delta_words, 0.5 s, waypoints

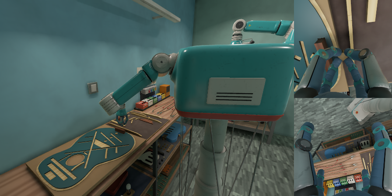R 592 21 958, 0 100 0, -99 0 14, 126, tips 0 -73 123, 72 0 123, 0 72 123, -72 0 123. L -196 473 938, -1 100 0, -3 0 100, 12, tips 0 13 123, 13 0 123, 0 -13 123, -13 0 123. Base. Camera 556, 0 28 96, 100 2 0

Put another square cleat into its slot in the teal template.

R right 0 L left 48 down 3 near 94 ccw 7 close 12t500498499i496500498m500504498r504500498 B500500500
